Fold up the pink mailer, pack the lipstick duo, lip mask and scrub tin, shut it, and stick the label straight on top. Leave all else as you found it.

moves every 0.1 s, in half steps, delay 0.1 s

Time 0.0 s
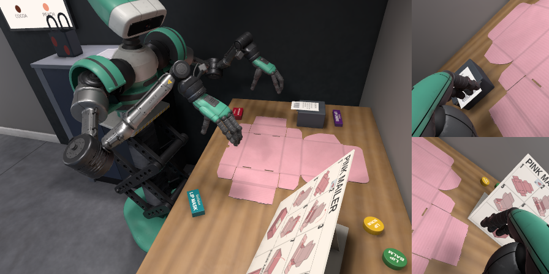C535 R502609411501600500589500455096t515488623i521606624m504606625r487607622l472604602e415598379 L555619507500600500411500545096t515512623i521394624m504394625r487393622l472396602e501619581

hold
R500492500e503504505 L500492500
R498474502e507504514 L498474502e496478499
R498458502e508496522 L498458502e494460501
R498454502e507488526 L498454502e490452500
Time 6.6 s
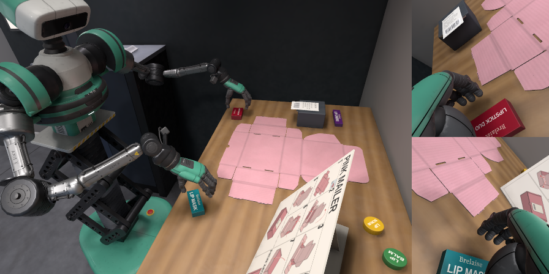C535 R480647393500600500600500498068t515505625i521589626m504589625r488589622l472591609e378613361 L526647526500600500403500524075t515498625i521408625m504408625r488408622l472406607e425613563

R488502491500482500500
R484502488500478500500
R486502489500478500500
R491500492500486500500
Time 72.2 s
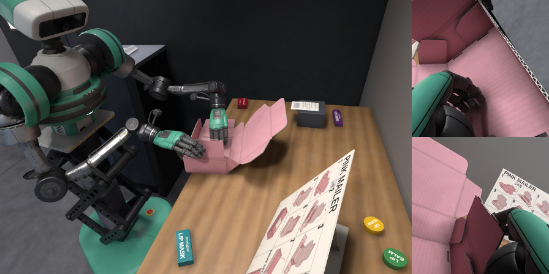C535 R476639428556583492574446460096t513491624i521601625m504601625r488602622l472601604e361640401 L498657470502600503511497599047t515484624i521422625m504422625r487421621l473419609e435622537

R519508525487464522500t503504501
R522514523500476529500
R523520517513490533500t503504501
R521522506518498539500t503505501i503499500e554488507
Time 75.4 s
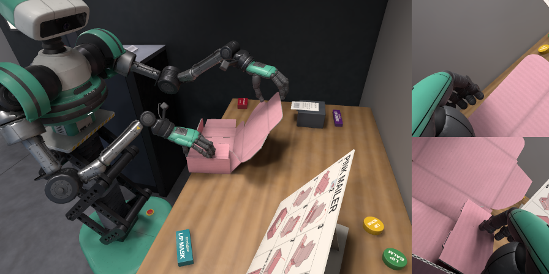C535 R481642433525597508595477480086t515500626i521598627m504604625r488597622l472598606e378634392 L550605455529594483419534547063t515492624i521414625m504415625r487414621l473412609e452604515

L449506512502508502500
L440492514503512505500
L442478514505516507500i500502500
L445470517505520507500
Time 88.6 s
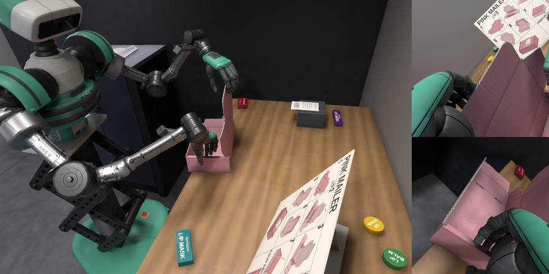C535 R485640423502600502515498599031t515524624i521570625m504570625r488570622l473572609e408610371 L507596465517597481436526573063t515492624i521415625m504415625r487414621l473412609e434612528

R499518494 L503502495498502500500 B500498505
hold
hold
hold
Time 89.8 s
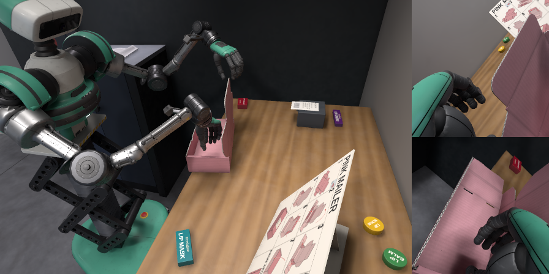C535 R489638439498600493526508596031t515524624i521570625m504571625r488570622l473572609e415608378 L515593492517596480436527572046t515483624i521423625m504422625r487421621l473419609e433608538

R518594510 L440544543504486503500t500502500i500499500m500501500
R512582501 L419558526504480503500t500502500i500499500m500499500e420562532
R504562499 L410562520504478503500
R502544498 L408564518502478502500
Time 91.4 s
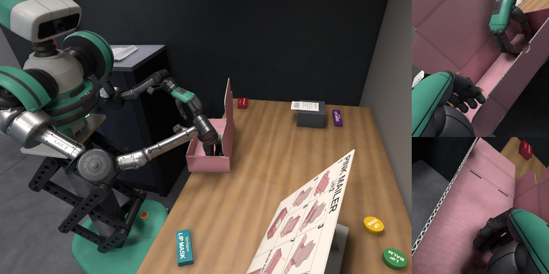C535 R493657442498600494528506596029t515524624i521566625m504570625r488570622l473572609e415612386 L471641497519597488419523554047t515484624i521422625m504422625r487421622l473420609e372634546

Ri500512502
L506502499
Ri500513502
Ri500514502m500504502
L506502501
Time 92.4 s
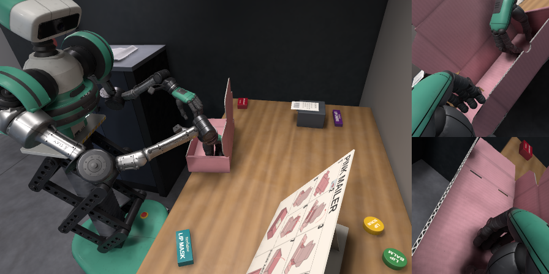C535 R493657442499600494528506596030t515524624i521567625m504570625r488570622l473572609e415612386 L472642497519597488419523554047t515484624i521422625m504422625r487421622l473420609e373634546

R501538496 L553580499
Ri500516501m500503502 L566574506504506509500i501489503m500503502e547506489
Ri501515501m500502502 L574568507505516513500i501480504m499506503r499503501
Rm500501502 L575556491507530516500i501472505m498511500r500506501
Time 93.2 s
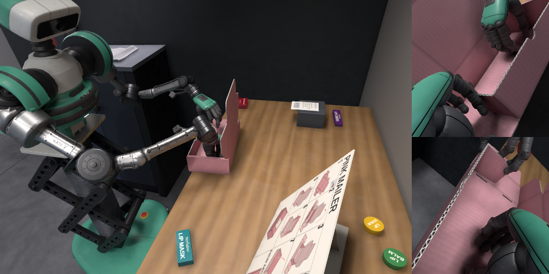C535 R493657442500600494529506596029t515524624i520568624m504567625r488570622l473572609e415612386 L491650493518597482436525573045t515484624i519443622m511404627r487422622l473420609e397631546

Ri503518503m500507502 L516540415521538515500i506451500m490533497
Ri503520503 L499542410521528515500i507450499m490537494
Ri503523503m500509503 L482544408524516513500i508450499m490539494
Ri503526503m500510503 L465544415522506511500i509451499m490542491
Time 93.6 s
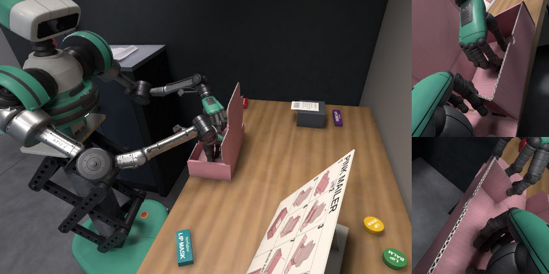C535 R493658442500600493529507596026t515524624i521563624m504566624r488570622l473572609e415612386 L496649480508598483464519591046t515484624i518444623m512402626r487422622l473420609e412627540

R509506496502500502500i503528503m500511503 L509506494502500502500t500502500i507446498m491543490r500498500l500498500
Ri502529503m499512504 Lm491544489
Ri501523501m499508502 L521506515504494499500i510450497m497538488
R498514498i500507500m500499500 Li508465494
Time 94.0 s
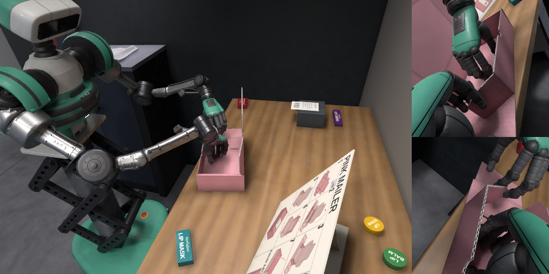C535 R494657441499600495529505596040t515524624i523584627m504574627r488570622l473572609e415612385 L496649476506598481469520593049t515485624i522426626m500417625r487420622l473418609e413627538

Ri499504500m500498500 Li508465495
Ri499500500m500496499 Lm506529490
Rt501506499i500511498m500496498r500508500l500508500 Li499481496m505517492
Rt502520495i500499500m500493497 Li494488497m503510496
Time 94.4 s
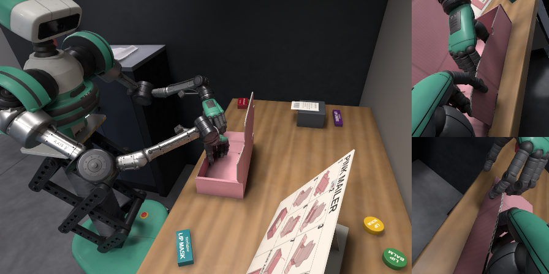C535 R494657441499600495529505596041t515524624i521587627m504573627r488570622l473572609e415612386 L495649476506598483469518593048t515486624i534407625m501438619r486420622l473418609e413627539

R494514501496498499500t503531489i500489500m500490497l500505500 Li491492498m502508495
Rt503528488i500485499m500491497r500501500 Li489495499m500498501
Rt502515493i500484499r500497500l500497500 Li488498500m500495503
Rt500503499i501487498r500495500l500495500 Li488502500m500492504
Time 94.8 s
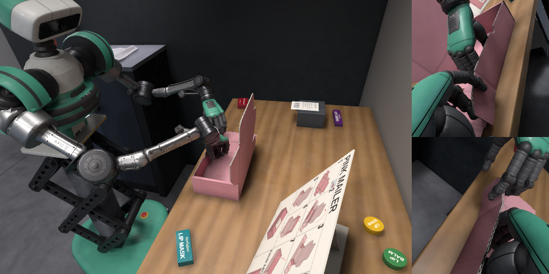C535 R495657441499600496530504595005t518553615i520583627m504562623r488578622l473580609e415612386 L495650476506599484469517594048t515486624i532405624m503442618r487420622l473418609e413627539

Rt497467512i501490499m500509503r500494500l500493500 Li489506501m501494504
Ri501492500 Li490509501m501493502
R496510499i502494500l500498500 Li490511501m501490503
Ri502494500 Li490513500m500487503
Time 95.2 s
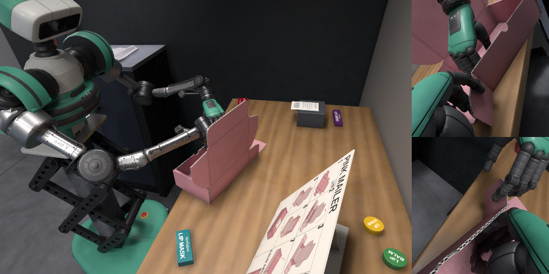C535 R494657441499600495530505595022t516533623i520572625m504568624r488572622l473573609e415612386 L495649476506599484469517594051t515486624i527406625m503434622r487420622l473418609e413627539

Ri502494499 Li491514500m501488502
Ri501495499 Li492511499m501492501
Li494507499m502495500
Lm503498500
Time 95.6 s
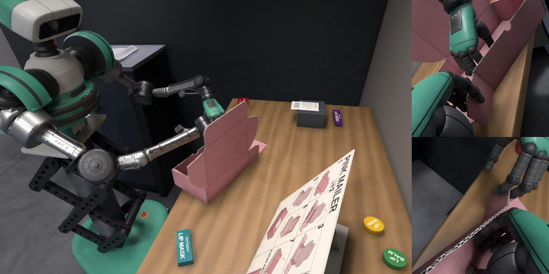C535 R494657441499600495529505595030t515524624i521569625m504570625r488571622l473573609e415612386 L496649476506599484468517593051t515486624i520421625m502419625r487420622l473418609e413627539

Ri500499500 Li498499500m503501500
Lt500499500i500498500m503499500r500501500
R496512497i499500500 L500492498t500497500i503500501m502501500r500505500l500505500
R496514497i500501500 L500480498t501488499i504504500m501503500
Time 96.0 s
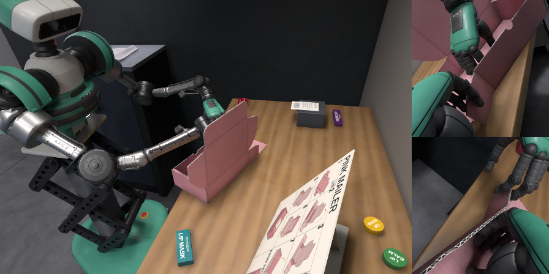C535 R494657441499600495529505596029t515524624i521567625m504570625r488571622l473573609e415612386 L496649476506599484467517593050t515486624i517426625m503415625r487420622l473418609e413627539

L500464498t502479497i503508499m501507499
R497514495i500502501 L500456498t502480496i501509498m500507499
Ri500503501m500501501 L500452500500498500500t499510501i500492501m500506500r500497500l500497500
L495452503500494500500m500503501r500497500
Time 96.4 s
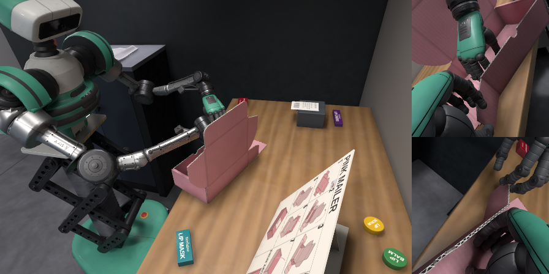C535 R494657441499600495529505596029t515524624i521567624m504570625r488571622l473573609e415612386 L496644476506599484467517593029t516470622i521432624m504419625r487424622l473422609e415625539

R499504494i500504501 L485462513500484500500m500500501
R504486491 L470476524498472500500m500499500
R505458485i500504501 L459490530498462498500
R504430480i500501500 L452492533498458498500e427524528
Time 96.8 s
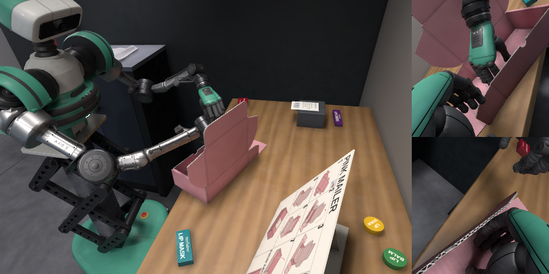C535 R494657440499600494529506596031t515524624i521570625m504571626r488571622l473573609e415612386 L493635479508599485457517588046t515484624i521423625m504422626r487422622l473420609e412626543

R496416471498502500500i500499500 L450492534498458498500e424522521
R488412461500504500500 L450494534498458498500
R471430445502514498500 L452494535500458498500
R448462426507526497500 L454494533500458500500
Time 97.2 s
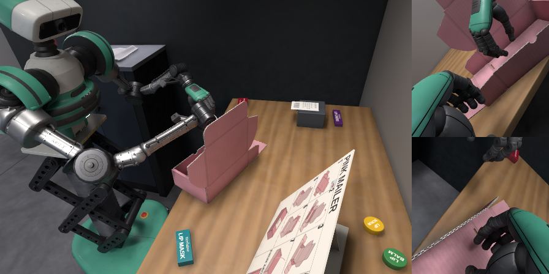C535 R494643436499600493529507595031t515524624i521570626m504571626r488571622l473573609e416608380 L484634485514598487435519574047t515484624i521423625m504422625r487422622l473420609e397630548

R431488412507534497500 L466496526500468500500
R426498407509536498500 L481498510
R426502407509538498500
R426502407509538498500 L502500500500500500500
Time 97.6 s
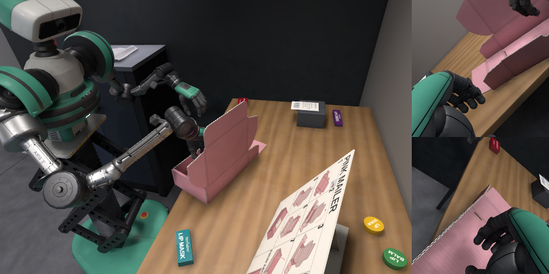C535 R482635418502600498549501587031t515524624i521570626m504571626r488571622l473573609e400613363 L476633491518598490419521555047t515484624i521423625m504422625r487422622l473420609e386632549

R443502431507530497500
R471502465
hold
hold
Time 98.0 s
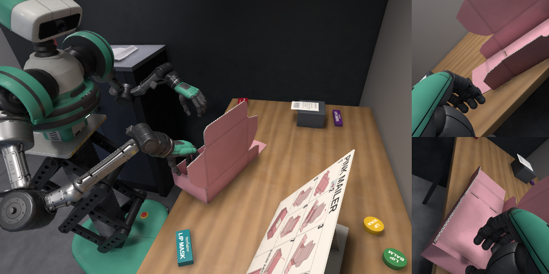C535 R471635405504600503566495575031t515524624i521570626m504571626r488571622l473573609e382614351 L476633491518598490419521554047t515484624i521423625m504422625r487422622l473420609e386632549

hold
hold
L498500500
L496500501
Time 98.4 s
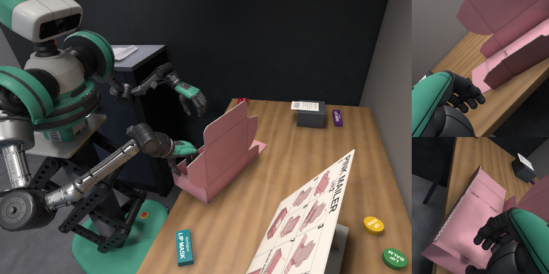C535 R471636405504600503566496575031t515524624i521570626m504571626r488571622l473573609e382614351 L477633491518598490419521555047t515484624i521423625m504422625r487422622l473420609e386632549

L496500501
hold
hold
R501518496
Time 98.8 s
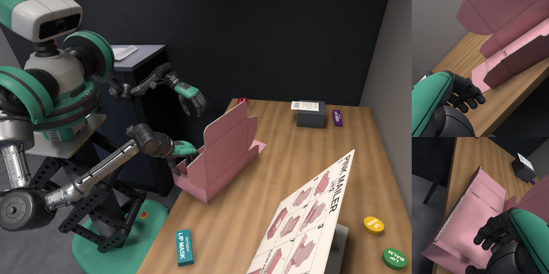C535 R471636405503600503566496575031t515524624i521570626m504571626r488571622l473573609e382614351 L476633491518598490419521555047t515484624i521423625m504422625r487422622l473420609e386632549

R503538495
R503548495
R501546496
R500544498
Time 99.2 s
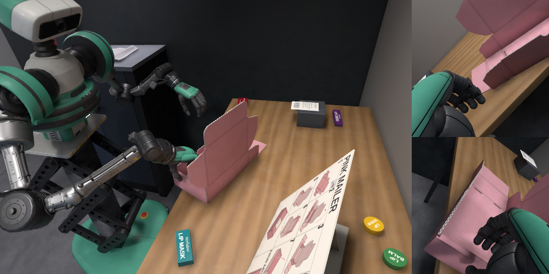C535 R471642404503600503566496575031t515524624i521570626m504571626r488571622l473573609e381615352 L476633491518598490419521555047t515484624i521423625m504422625r487422622l473420609e386632549

R500540500
R500524500
hold
hold
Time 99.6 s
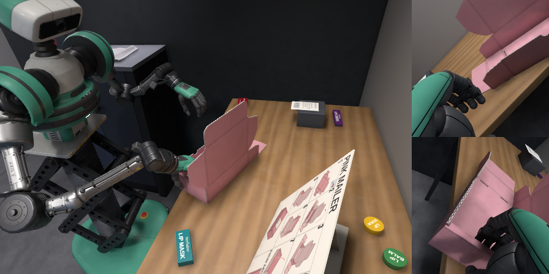C535 R471649404503600503566496575031t515524624i521570626m504571626r488571622l473573609e379617353 L476633491518598490419521555047t515484624i521423625m504422625r487422622l473420609e386632549

hold
Rt500505500i500494500m500494500r500495500l500496500
hold
Ri500494500m500494500r500495500l500495500
Rt500504500i500494500m500494500r500495500l500495500
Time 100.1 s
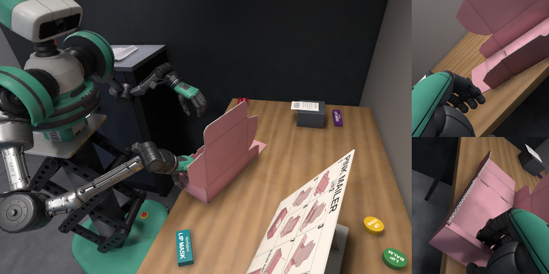C535 R471650404503600503566496575022t515528624i521565626m504565626r488567622l473569609e379617353 L476633491518598490419521555047t515484624i521423625m504422625r487422622l473420609e386632549

Rt500504500i500494500m500494500r500495500l500495500
Rt500504500i500493499m500494499r500495500l500494500
Rt499504500i500493499m500494499r500495500l500494500
Rt499504500i500494500m500494500r500495500l500494500
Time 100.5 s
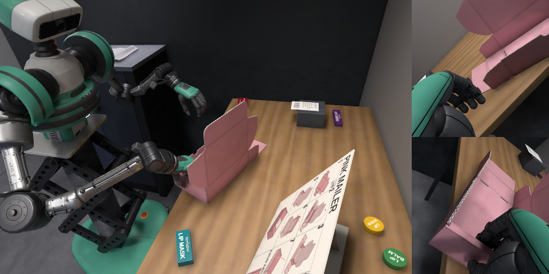C535 R471650404503600503566496575010t516533624i521557625m504558625r488560622l473562610e379617353 L476633491518598490419521555047t515484624i521423625m504422625r487422622l473420609e386632549

Rt499500500i500501500m500495500r500495500l500494500
Rt500505498i500498499m500500499r500493500l500493500
Rt501513496i499494497m500499498
Rt502520493i499490496m500497497r500497499
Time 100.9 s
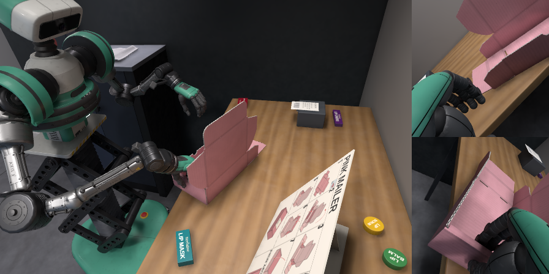C535 R471649404504600502566496575007t515533624i521555625m504555625r488554622l472554610e379617353 L476633491518598490419521555047t515484624i521423625m504422625r487422622l473420609e386632549

Rt502521492m500496498r500496498
Ri499490496m501496498l500498499
Rt502519493
hold
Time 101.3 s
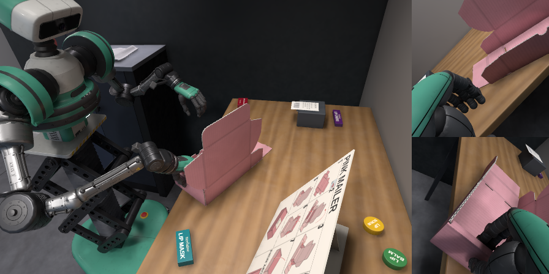C535 R471650404503600502566496575004t516536624i520555625m504555624r487553622l472552609e379617353 L476633491518598490419521555047t515484624i521423625m504422625r487422622l473420609e386632549

Ri500489496
hold
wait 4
R502500500
hold
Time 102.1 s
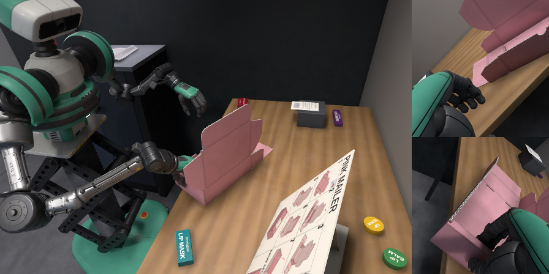C535 R471650404503600503566496575005t516535624i521555625m505555624r487553622l472552609e379617353 L476633491518598490419521555047t515484624i521423625m504422625r487422622l473420609e386632549

Rt500519493m500496499l501500500
hold
R500500502
R503500507500494500500
R508500512500488500500
R513500517500484502500
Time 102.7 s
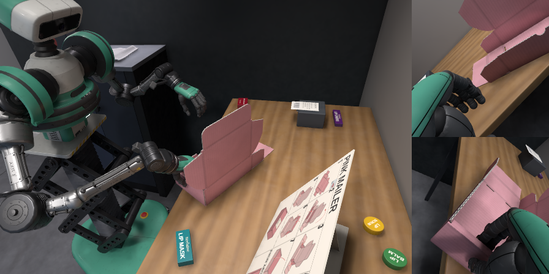C535 R472650404504600503565496576004t516535624i521555625m504554625r487552622l473552609e380617353 L476633491518598490419521555047t515484624i521423625m504422625r487422622l473420609e386632549

R514500519500482502500
R515500524500480500500
R515500524500480500500
R515500524500478500500t498518493i499488495m500498499
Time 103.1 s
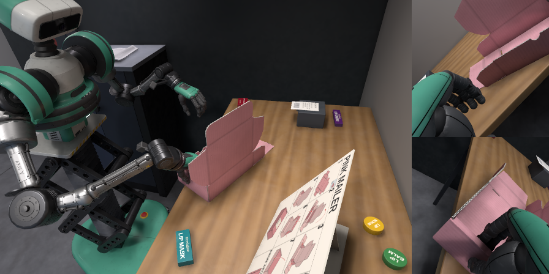C535 R474650407502600503556496583004t516535624i521556625m504553625r487551621l473552609e386617356 L476633491518598490419521555047t515484624i521423625m504422625r487422622l473420609e386632549

R517500526500476500500
R517500526500476500500
R517500526500476500500
R517500526500476500500
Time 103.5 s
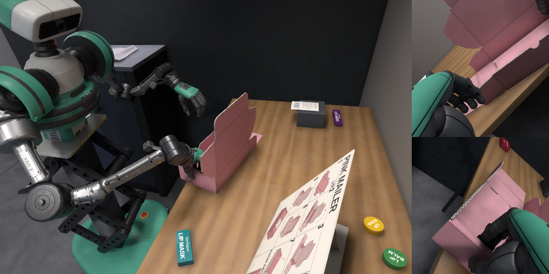C535 R478650413502600503540496591004t516535624i520555625m504554625r487551621l473552609e393617361 L476633491518598490419521555047t515484624i521423625m504422625r487422622l473420609e386632549

R517500526500476500500
R517502524500478500500
R515502524500478500500
R516502522500480500500
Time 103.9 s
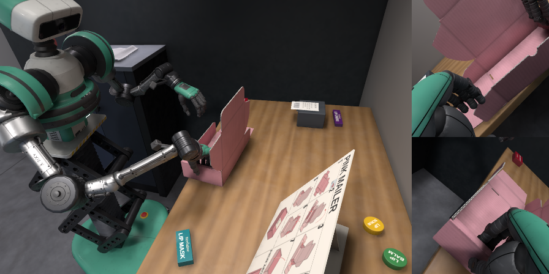C535 R481650418501600503527496596004t516535624i520556625m504554625r487551621l473552609e400615366 L476633491518598490419521555047t515484624i521423625m504422625r487422622l473420609e386632549

R514502519500482500500
R512502519500484500500
R508500518500484502500
R506500511t498518494m500498499r501498499
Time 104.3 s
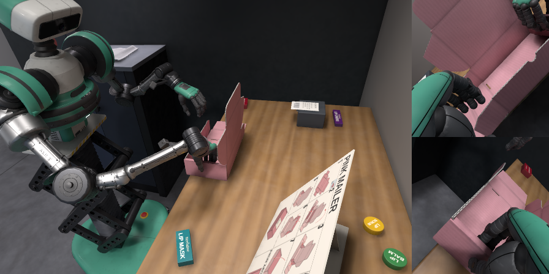C535 R484650422501600504512496599004t516535624i520556625m504554625r487551621l473552609e406613371 L476633491518598490419521555047t515484624i521423625m504422625r487422622l473420609e386632549

R503502505500496500500
hold
hold
R500502498500496500500
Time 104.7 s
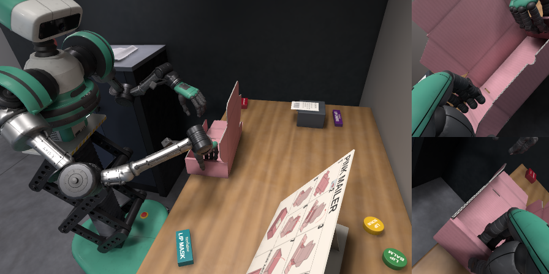C535 R485650424500600504507496600004t516535624i520556625m504554625r488551621l473552609e409612373 L476633491518598490419521555047t515484624i521423625m504422625r487422622l473420609e386632549

R500502498500492500500
R500502500500490500500
R500502500500490500500
R500502500500490500500
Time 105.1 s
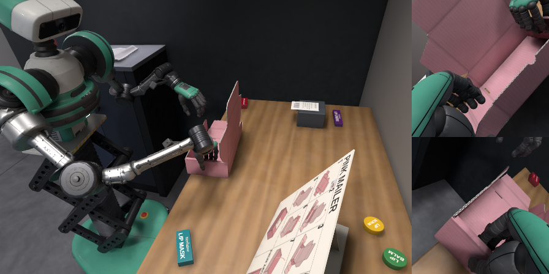C535 R485650424500600504502496600004t516536624i520556625m504554625r488550621l473552609e409612373 L476633491518598490419521555047t515484624i521423625m504422625r487422622l473420609e386632549

R500502500500490500500
hold
R498502500500496500500t496517493i500486494r499500500
hold
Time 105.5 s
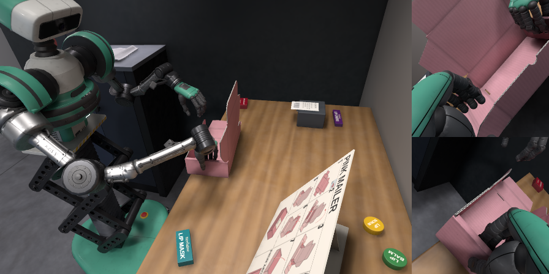C535 R485650424500600504497496600004t516536624i520557626m504554624r488550620l473552609e411611374 L476633491518598490419521555047t515484624i521423625m504422625r487422622l473420609e386632549

hold
hold
R500502502 L497500504 B501500499
R500502510500498500500 L492500511500498500500 B502500495
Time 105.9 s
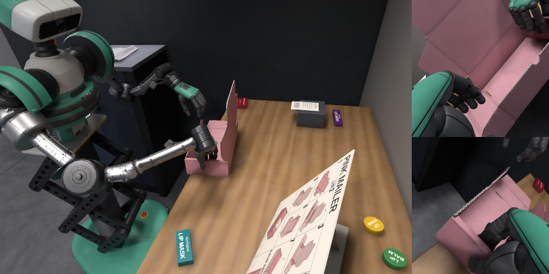C535 R485650424500600504496496600004t516536624i521556625m504554624r487550620l473552609e411611374 L476633491518598490419521555047t515484624i521423625m504422625r487422622l473420609e386632549

R497502522500496500500 L488500520500496500500 B504500490
R498502530500494500500 L484500527500494500500 B505500485
R497502536500492500500 L483500531500492500500 B506499482
R498500536500492500500 L481500533500492500500 B506499481
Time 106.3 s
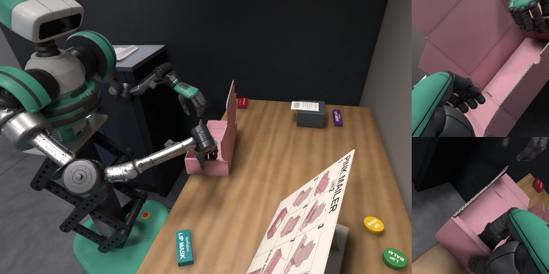C535 R485650424500600504496496600004t516536624i521556625m504554624r487550621l473552609e411611375 L476633492518598490419521555047t515484624i521423625m504422625r487422622l473420609e385631550

R497500534500492500500 L479498530500494500500 B506499482
R498502528500494500500 L482498525502494500500 B505499484
R497502522500494500500 L488500520 B504499488
L494500511 B502500493
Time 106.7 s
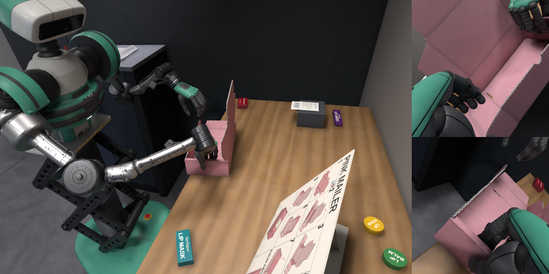C535 R485650424500600504496496600004t516536624i521556625m504554625r487550621l473552609e411611375 L476633491519598491419521555047t515484624i521423625m504422625r487422622l473420609e385631550

R500500502
Rt496516494i500487495m500499500r501498499
hold
hold
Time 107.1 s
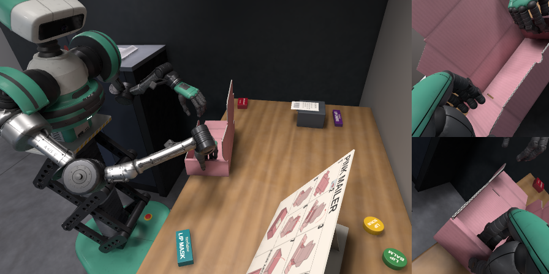C535 R485650424500600504496496600005t516536624i522556625m504554625r488551621l473552609e411611375 L476633491518598491419520555047t515484624i521423625m504422625r487422622l473420609e385630550

Rt497512496i499491497r500499500
R500500500t499503499i499497499m500499500
Rt500499500i500501500m500501500r500501500l500501500
Rt500499500i500502500m500502500l500502500
Rt500499500i500502500m500503500r500502500l500503500
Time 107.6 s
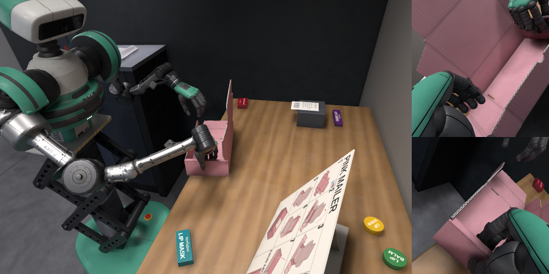C535 R485650424500600504496496600007t516534624i522557626m504555625r488551621l473552609e411611375 L476633491518598491419520555047t515484624i521423625m504422625r487422622l473420609e385630550

Rt499498500i500502500m500503500r500503500l500503500
Rt499494500i500507500m500508500r500508500l499508500
Rt499489500i500511500m500512500r500516500l498515500
Rt500493500i499509500l500514500
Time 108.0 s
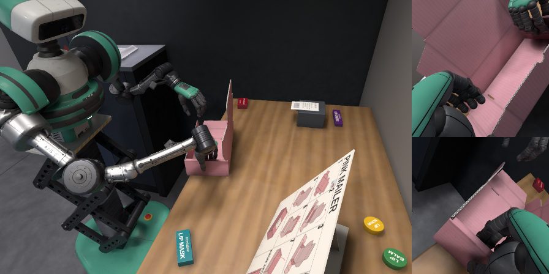C535 R485650424500600504496496600018t515529624i522563626m504561625r488558621l473559609e411611375 L476633491518598491419520555047t515484624i521423625m504422625r487422622l473420609e385630550

Rt500496500m500506500r500509501l500509500
Rl501504500
Rl500502500
Rr500501500
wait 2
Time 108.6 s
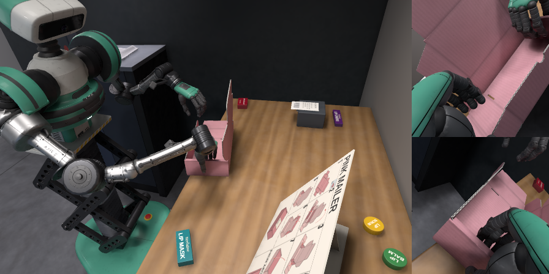C535 R485650424500600504496496600031t515523624i521570626m504570625r488570622l473572609e411611375 L476633491518598491419520555047t515484624i521423625m504422625r487422622l473420609e385630550

hold
R500494500500504500500
R500470500500514500500
R498448502500524500500
R499438506500528500500
R500444518496528501500
